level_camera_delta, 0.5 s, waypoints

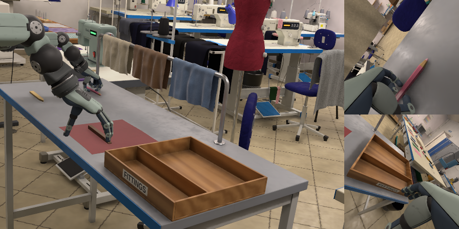R -168 381 1003, 0 100 0, 100 0 5, 81, tips 13 -10 103, 18 89 104, 3 90 105, -11 90 102. L -312 535 1947, 0 100 1, -83 0 -56, 13, tips 14 -22 90, 14 -57 92, 5 -36 62, -9 -34 56. Base. Camera 1354, 3 30 95, 100 -9 0

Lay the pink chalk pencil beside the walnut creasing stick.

R500500500500500500500 L500503501500500500493t500495500i500504499m500500499r501500500 B500500500
